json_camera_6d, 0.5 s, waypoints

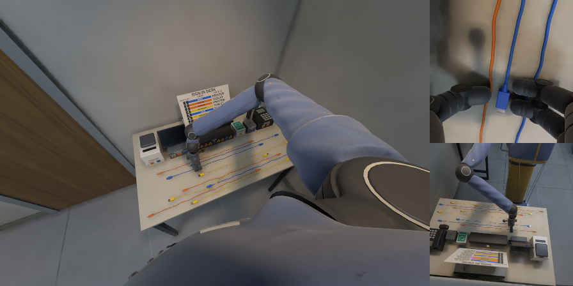R -152 156 1060, -9 54 84, 47 76 -44, 25, tips 0 -25 159, 15 23 158, -15 23 159. Base. Camera 938, 0 -61 -79
{"arm": {"position": [-0.152, 0.156, 1.060], "rotation": [0.876, -0.359, 0.322, 0.474, 0.764, -0.437], "gripper": 0.025, "thumb": [0.000, -0.025, 0.159], "index": [0.015, 0.023, 0.158], "middle": [-0.015, 0.023, 0.159]}, "base": [0.000, 0.000, 0.000]}

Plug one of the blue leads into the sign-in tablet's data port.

{"arm": {"position": [-0.151, 0.156, 1.064], "rotation": [0.876, -0.358, 0.322, 0.472, 0.770, -0.430], "gripper": 0.016, "thumb": [0.000, -0.020, 0.159], "index": [0.015, 0.019, 0.161], "middle": [-0.015, 0.019, 0.161]}, "base": [0.000, 0.000, 0.000]}
